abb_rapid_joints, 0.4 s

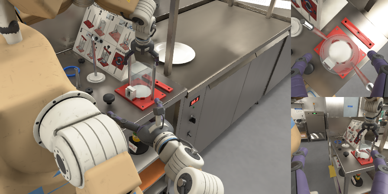R joints -4 48 -6 140 -44 14 146, 260 -92 278, 18 98 -7, 98 -18 -3, 126, tips 0 -74 146, 0 74 147. L joints 107 -2 -130 60 -72 13 -66, 536 226 172, 23 31 -92, 80 -60 0, 115, tips 0 66 146, 0 -65 147. Torso joints 631. Base. Camera -97 -548 778, 51 59 -62, 78 -63 4
T_ROB_R: MoveAbsJ [-4.2,47.8,-6.0,139.8,-44.3,14.3,145.8], vmax, fine, tool0;
T_ROB_R: g_MoveTo 126.1;
T_ROB_R: Set_thumb [0.0,-74.4,146.1];
T_ROB_R: Set_index [0.0,73.6,146.7];
T_ROB_L: MoveAbsJ [107.1,-1.8,-130.5,60.4,-71.7,13.4,-66.3], vmax, fine, tool0;
T_ROB_L: g_MoveTo 115.0;
T_ROB_L: Set_thumb [0.0,66.1,146.3];
T_ROB_L: Set_index [0.0,-65.5,146.9];
Set_torso [630.7];
Set_base [0.0,0.0,0.0];

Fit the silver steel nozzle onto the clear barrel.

T_ROB_R: MoveAbsJ [-4.2,47.7,-6.1,140.0,-44.3,14.1,145.8], vmax, fine, tool0;
T_ROB_L: MoveAbsJ [110.6,9.8,-125.1,78.5,-71.3,5.8,-57.3], vmax, fine, tool0;
T_ROB_L: g_MoveTo 91.6;
T_ROB_L: Set_thumb [0.0,54.1,146.3];
T_ROB_L: Set_index [0.0,-53.4,146.9];
Set_base [0.2,-0.2,0.0];
